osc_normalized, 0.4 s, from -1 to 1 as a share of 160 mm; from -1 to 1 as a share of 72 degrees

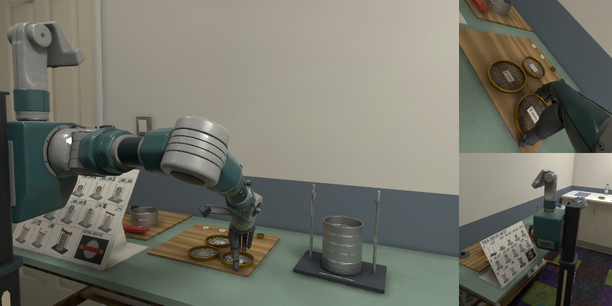R 299 -454 25, 4 0 -100, 96 28 4, 91, tips 16 -10 124, 21 95 126, 4 96 125, -13 92 121, -27 93 108. Base. Camera -577 -658 416, 96 25 -10, 25 -97 2

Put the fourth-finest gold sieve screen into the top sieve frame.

[-0.078, -0.272, 0.307, 0.002, 0.003, -0.071, -0.57, 0.000, 0.000, 0.000, 0.000, 0.000, 0.000, -0.004, -0.007, 0.000, 0.001, -0.007, 0.000, 0.000, 0.000, 0.000, 0.000, 0.000, 0.001]
